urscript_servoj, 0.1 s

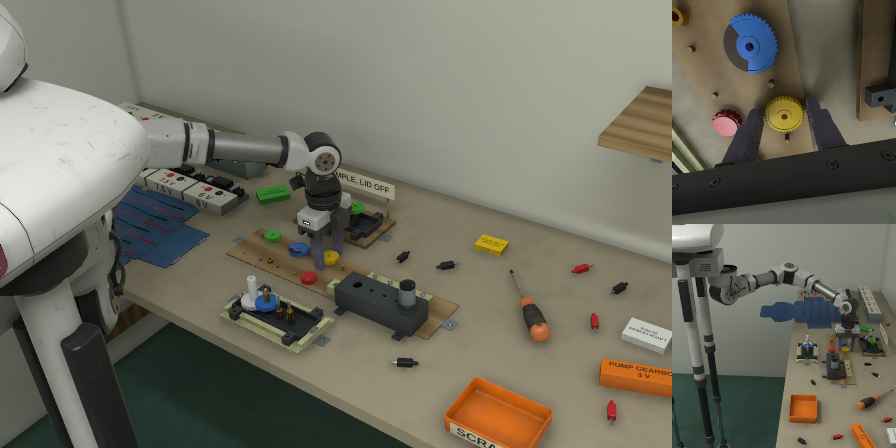R joints -39 95 107 86 83 74 53, 806 -24 22, -1 -1 -100, 99 -14 -1, 48. Torso joints 643. Camera -229 -677 892, 72 44 -55, 49 -87 -6
servoj([-0.6801, 1.6566, 1.8673, 1.5006, 1.4439, 1.2868, 0.9223])
rq_move(144)
set_torso([0.643])

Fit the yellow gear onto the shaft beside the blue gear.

rq_move(155)
